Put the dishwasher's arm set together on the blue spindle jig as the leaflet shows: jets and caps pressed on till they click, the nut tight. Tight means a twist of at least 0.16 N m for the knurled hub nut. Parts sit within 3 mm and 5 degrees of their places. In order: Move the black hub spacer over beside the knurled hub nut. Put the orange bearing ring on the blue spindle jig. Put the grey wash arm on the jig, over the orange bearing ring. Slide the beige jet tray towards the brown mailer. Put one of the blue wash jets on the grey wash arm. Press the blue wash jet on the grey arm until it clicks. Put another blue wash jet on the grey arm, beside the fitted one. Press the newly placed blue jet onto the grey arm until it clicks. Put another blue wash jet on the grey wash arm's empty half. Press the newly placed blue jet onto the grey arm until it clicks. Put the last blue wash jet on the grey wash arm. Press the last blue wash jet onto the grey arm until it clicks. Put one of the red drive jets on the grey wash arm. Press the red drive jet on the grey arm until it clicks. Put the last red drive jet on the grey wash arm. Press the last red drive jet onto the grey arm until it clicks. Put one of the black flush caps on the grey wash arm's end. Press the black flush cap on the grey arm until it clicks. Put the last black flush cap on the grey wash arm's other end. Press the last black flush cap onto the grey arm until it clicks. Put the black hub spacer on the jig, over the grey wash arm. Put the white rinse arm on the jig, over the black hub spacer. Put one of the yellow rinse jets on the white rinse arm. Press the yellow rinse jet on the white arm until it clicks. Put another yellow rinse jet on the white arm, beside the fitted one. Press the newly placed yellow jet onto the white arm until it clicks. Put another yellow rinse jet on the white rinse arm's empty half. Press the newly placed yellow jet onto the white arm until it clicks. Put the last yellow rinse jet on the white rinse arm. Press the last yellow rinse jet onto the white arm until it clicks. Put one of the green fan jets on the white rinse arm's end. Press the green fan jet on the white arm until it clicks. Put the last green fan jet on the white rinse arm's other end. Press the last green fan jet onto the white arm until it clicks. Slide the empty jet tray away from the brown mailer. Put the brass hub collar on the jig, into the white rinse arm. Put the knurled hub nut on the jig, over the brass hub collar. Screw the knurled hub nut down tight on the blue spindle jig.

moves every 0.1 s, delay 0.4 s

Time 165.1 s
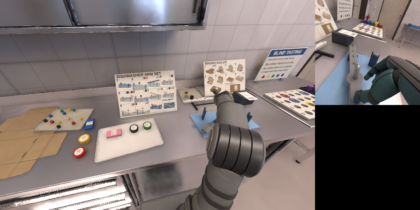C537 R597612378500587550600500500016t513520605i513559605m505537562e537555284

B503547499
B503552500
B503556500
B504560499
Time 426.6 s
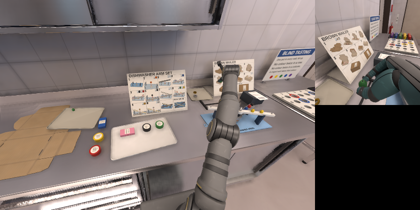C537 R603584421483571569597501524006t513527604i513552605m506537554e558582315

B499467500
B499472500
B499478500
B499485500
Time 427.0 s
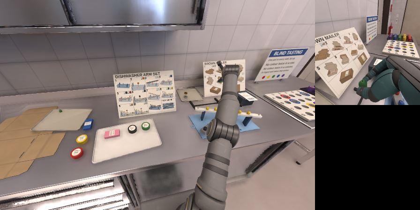C537 R603584421483571569597501524006t513527604i513552605m506537554e555582315

Rt502505499m500500501 B499491500
hold
hold
Rt500505499
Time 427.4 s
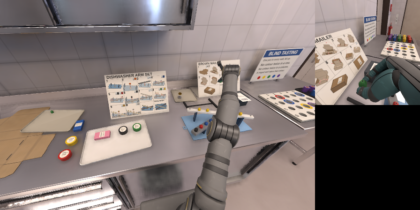C537 R603584421483571569597501524006t513527604i513552605m506537554e555582315

hold
hold
R501500500
R504501498500501500500
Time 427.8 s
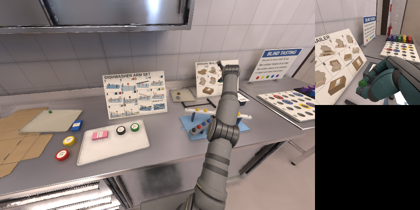C537 R603584421483571569597501524006t514527604i513552605m506537555e556582315

R511503494500503500500t500504499i500496499m500500501
R520506489500506500500
R528509482500508500500
R535513475500510500500
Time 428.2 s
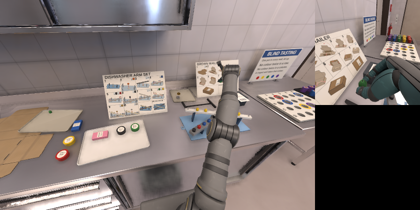C537 R603584421483571569597501524006t514527605i513552605m506537555e556582315

R539516467500511500500
R541520458500512500500e502473470
R540523450500513500500t500505498i501495498e500472467
R537526443500512499500t500506498i501494498e497472465
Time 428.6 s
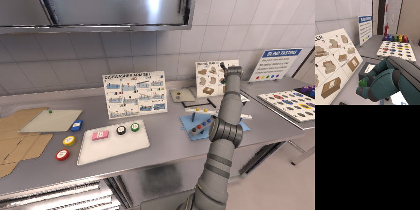C537 R610586417487571570599501517006t514527605i513552605m506537556e557577310

R532529439499511499500t500507498i501493498m500500499e494474466
R526531437499510500500t500510497i501491497m500500498e491477467
R520531438499509500500t501512497i502489497e489480470
R513529442499508500500i502489496m500500498e488483473
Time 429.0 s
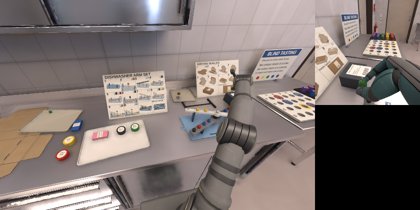C537 R624593403498570571600500503005t514527604i513552605m506537556e557568300

R507526450499506500500m500501498
R503521459499505501500
R501516470
R500510482
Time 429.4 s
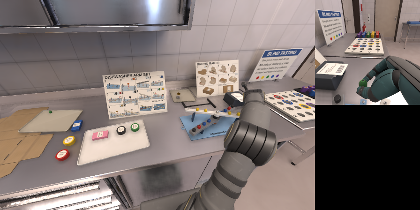C537 R633603382506570571600500491004t513528604i513551605m506537554e553561289

R500505491500501500500
hold
Rt500507498i501494498
R500500501499500500500t500504499i501496499m500500501
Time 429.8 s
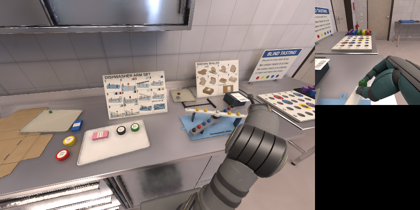C537 R635610369510570570599500486005t514528604i513551605m506538553e550558285

Rm500499502
hold
R500502506i500495499
R501504514
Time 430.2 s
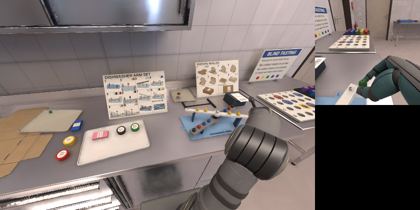C537 R635611367510570570599500485005t513527604i513551605m506538553e549557284

R501506521
R502508523
R502510519
R501512511
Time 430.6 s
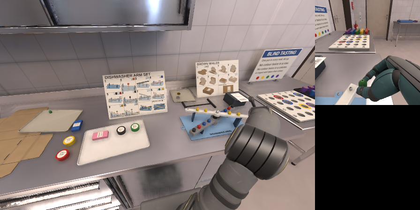C537 R635611367510571570599500486005t513527605i514552605m506537554e550558284

R500510505m500500501
hold
hold
Rt500505498i501494498
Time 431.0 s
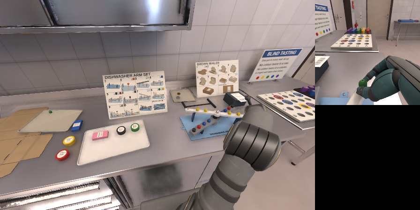C537 R635614374510571570599500486005t513527605i513552605m506537554e552560289

Rt499506498i501493498
Rt499508498i501492498m500500499
R500499499t500511497i502490497
R499492494i502489496m500501498
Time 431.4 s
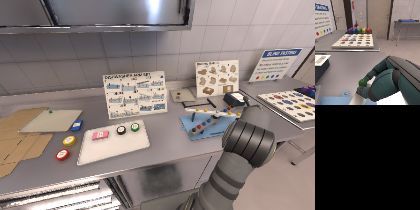C537 R635616375510571570599500486005t514527604i513552605m506537555e552561291

R499486487
R498484479
R497489477
R497494483
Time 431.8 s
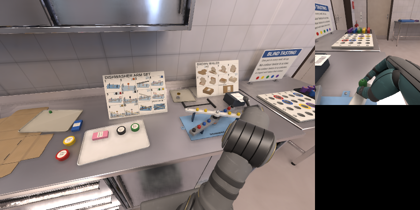C537 R635616375510571570599500486004t513528604i513551605m506537555e552561291

hold
hold
hold
hold
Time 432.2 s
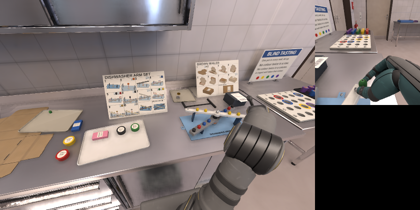C537 R635611368510571570599500486004t513528604i514551605m506538553e550558285

R502503508
R503505516
R504508522
R503510522501500501500
R502512516
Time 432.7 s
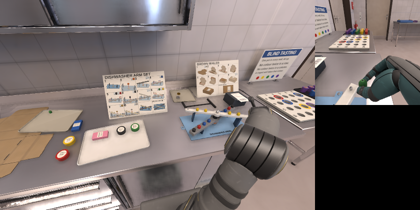C537 R635611367510571570599500486004t513528604i514551605m506538553e550558285

R501512509
R500509503
Rt501511496i501490497
hold
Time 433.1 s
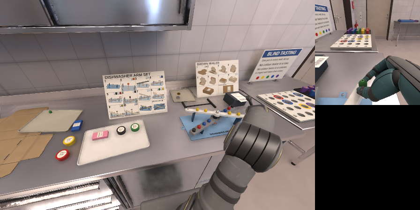C537 R636613373510571570599500486004t513528604i514551605m506538553e552560289

hold
hold
Rt501505499i501494499
Rt500499500i500499500
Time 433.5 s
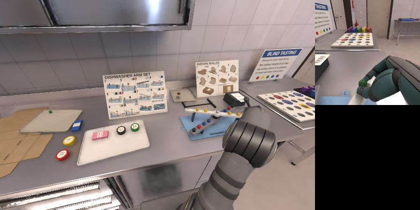C537 R636617375510570570599501486004t513528604i513551605m506538553e552561291

R500500501i500501500
R500499501t500498500i500501500
R500494501t500498500i500502500
R500488500t500497500i500503500
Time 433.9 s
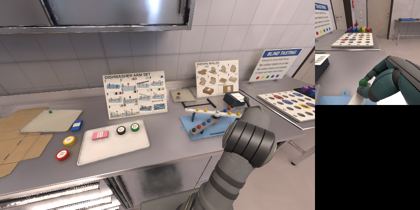C537 R636617375510570570599501486004t513528604i513552605m506538553e552561291

R500482500t500491500i500509499m500499503
R499481500499500500500t500486500i500513499
R496485502496501498500t500482500i500517500m499498506
R491491503493502496500t500481500i500519500m499499506
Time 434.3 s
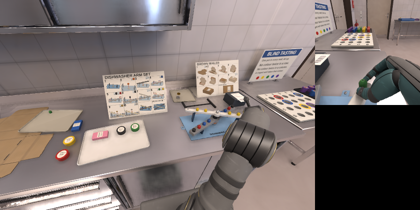C537 R636616375510571570599501486008t513526604i513554606m506538553e552561291

R488495504491503495500t500483500i500517500m499500505
R487497504491503495500t500488500m500501503
R487498504490503495500i500505500
R487499505490503495500m500500501
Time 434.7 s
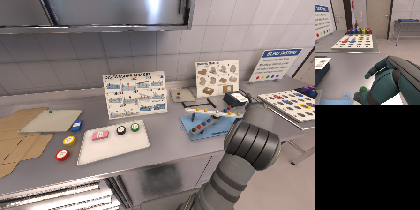C537 R635611375511572569599499485029t513511604i513569605m505536558e551560290

R487501505490503494500e495501505
R487502504490503494500e495502506
R487502504490503494500
R487503505491503495500
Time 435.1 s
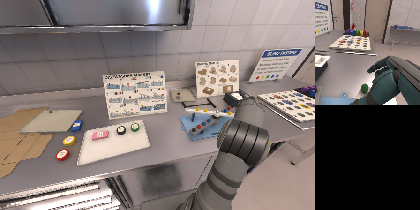C537 R632610376516577561598493483051t513497604i513583605m505537561e548560291

R491504504493502497500
R495505502
R499507500
R500509500
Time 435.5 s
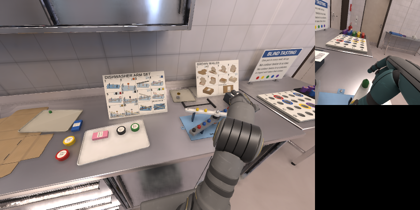C537 R628610377524583551597484481051t513496604i513583605m505536562e546560293

R500510500
R500509501501500501500
R500509501501500502500
R500510500501500503500
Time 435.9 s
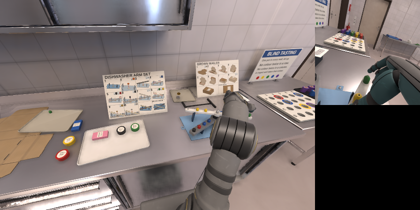C537 R626612377527585545596480480051t513496604i513583605m505536562e545561295

R500513500501500504500
R500515501500500505500
R501515502i498497501
Rt497499500i497495501
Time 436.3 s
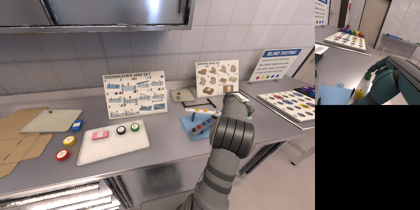C537 R626615377526585546596481480052t513496604i513583605m505536562e546562296

Rt496498500i497493502
R501514503t495498499i497492501
Ri497491501
Rt494497499
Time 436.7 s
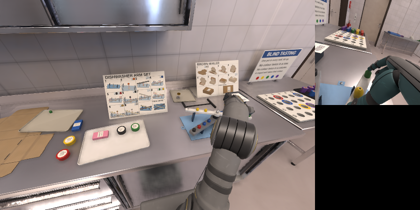C537 R626616378523585547597485480052t515497605i516587604m505536562e547561296

Ri496490502
R501516503t493497499i496490502
Ri495489502
Rt492497498i495488502
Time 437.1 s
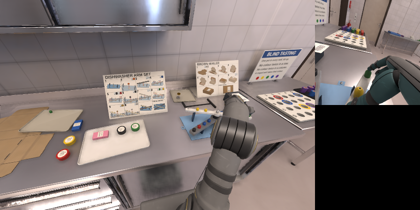C537 R626616378523585548597485480052t515497605i516587604m505536562e547561296

hold
Rt491497499i495487502
Ri495487502
Rt490497499i494487502
R500516502
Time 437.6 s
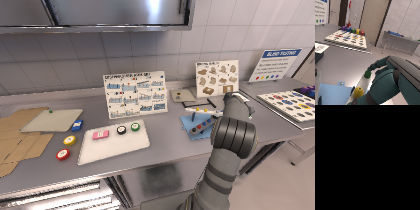C537 R626615378523585548597485480052t515497605i515586605m505536562e547562297

R500509502t490497498i494487501
R500501502t490497498
R500495502i495487501
R499489501t492498498
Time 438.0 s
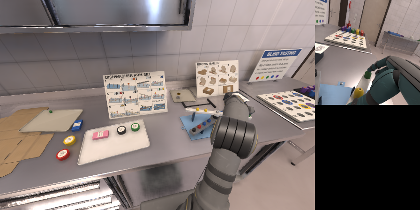C537 R626615378524585548597485479051t515496605i514584605m505536562e547562297

R495481500t499500499
R488474499t506504501i501498500
R472478495t507510501i502507499
R455486491t506515502i502509499
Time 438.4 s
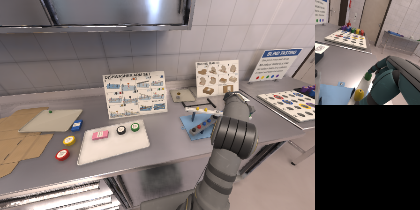C537 R626614377523585547597485480052t507494604i510581605m505536562e546561296

R450495490t503514501
R455501491t501512501i501503500
R472503494t501509500
R486502497t501507500
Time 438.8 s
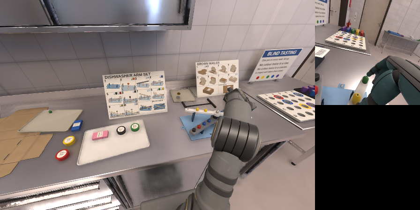C537 R622608377522586546597486480046t509497604i510575606m505536562e544560292

Rt500506500i500501500
Rt500497500i501500500
Rt500503499i500491501m500500499
Rt500498500i500499500m500500501
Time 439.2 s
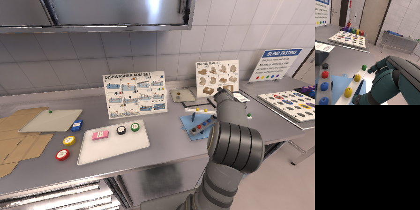C537 R607607374522586547597486480034t512512605i512582606m505536562e539556285

Rt500502500i500495500 B500501500
Rt500502500i500493499m500500501 B500505500
B501511500
Rt500503500i500491500 B501517500
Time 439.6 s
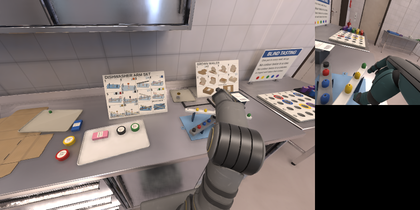C537 R606607373522586546597486480029t513516605i513578606m505536562e538556285

R498500501t500503500i500490500 B501523500
Rt500503500i500488500 B501529500
Rt500504499i500495499 B502534500
Rt501517495i502485496m500500498 B502539500
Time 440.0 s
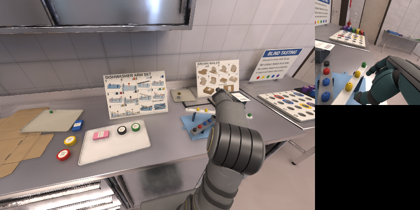C537 R606607373522586546597486480024t513518605i513571605m505536563e537556285

Rt500501500i500497500m500500499 B503544499
Rt501508498i501488498m500500498 B503549499
Rt500492502i499504502m500500501 B503553500
Ri499503501 B503557500
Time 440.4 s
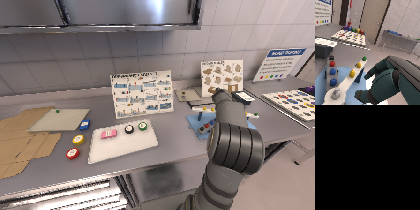C537 R606607374522586546597486480016t513521604i513561606m505536563e538556285

B503561500
B503564500
B504567499
B504570499
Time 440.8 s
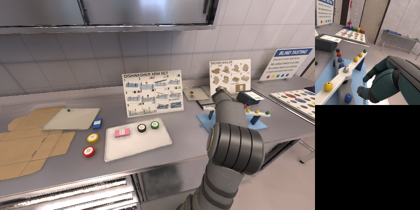C537 R606607373522586546597486480004t513528603i514552604m505536561e538556285

B504572500
B504573500
B504573499
B504574499
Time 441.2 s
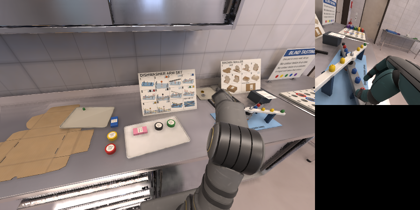C537 R606607374522586546597486480013t513522604i513558606m505536562e538556285

B504574500
B504574500
B504573500
B504571500
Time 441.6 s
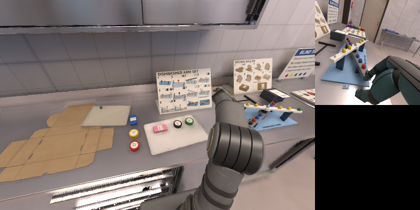C537 R606607373522586546597486480013t513521604i513558606m505536562e534556284

B504569499
B504567499
B503565500
B503562500
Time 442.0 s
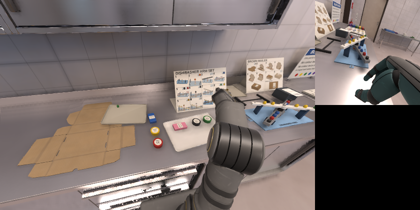C537 R606607373522586546597486480013t513521604i513558606m505536562e538556285

B503558500
B503554500
B503549499
B502544499
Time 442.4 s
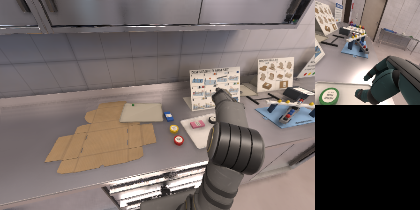C537 R606607373522586546597486480013t513521604i513558606m505536562e538556285

B502540500
B502535500
B502529500
B501524500
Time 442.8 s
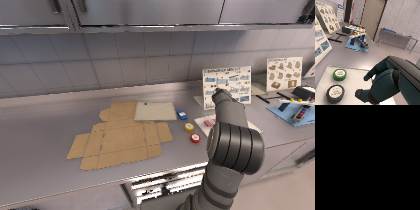C537 R606607373522586546597486480013t513521604i513558606m505536562e536556284

B501518500
B501512500
B500506500
hold
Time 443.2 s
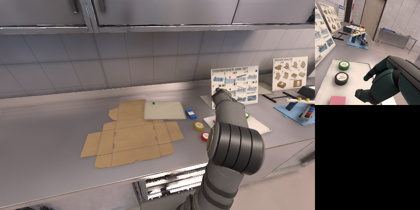C537 R606607373522586546597486480013t513521604i513558606m505536562e539556285

hold
hold
hold
hold
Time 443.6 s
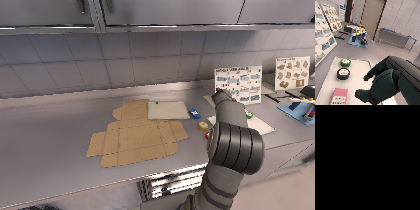C537 R606607373522586546597486480013t513521604i513558606m505536562e539556285

R497500504500499500500
R487503519500495500500
R466507545501488501500
R437514574501480502500
R404522596502472504500e488521546
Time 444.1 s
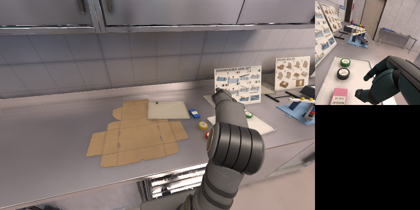C537 R606607374522586546597486480013t513521604i513558606m505536562e538556285

R373530606502466505500e479528553
R347537601503462506500e470535554
R333542585503461507500e464539549
R335542563503464508500e461540540
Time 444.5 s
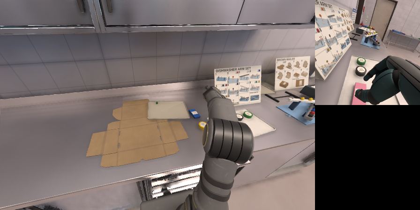C537 R592610390513586550599488494013t513521604i513558606m505536562e538558291

R354538541503470508500e463537530
R388529522502477507500e471529520
R430518510501486505500e481518510
R466508504501493503500
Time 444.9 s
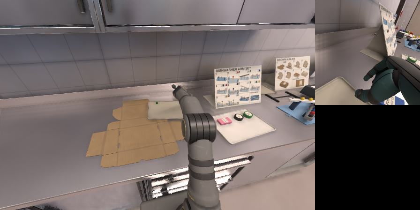C537 R542622423486585551593494536013t513521604i513558606m505536562e530568308

hold
hold
R500500500
hold
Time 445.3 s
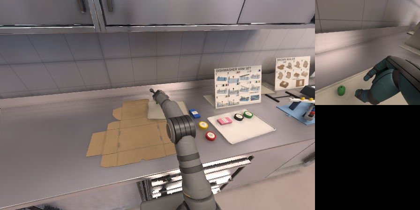C537 R506631431468582547582500557013t513521604i513558606m505536562e520579317

hold
R497501505
R492504511
R488509517500499500500
R486513519
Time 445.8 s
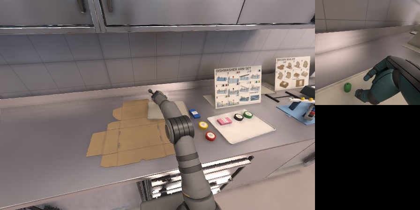C537 R504632431467582547581500558013t513521604i513558606m505536562e518580317

R490516515
R494518509t499502500i500497500
R498514503t499505500i500494500
hold
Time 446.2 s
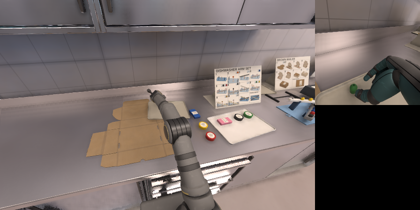C537 R501634435467582546581500559013t513521604i513558606m505536562e517587321

Rt500504500i500495500
Rt500501500i500497499
Rt500505499i501493498m500500499
Rt500506498i501493497m500500497
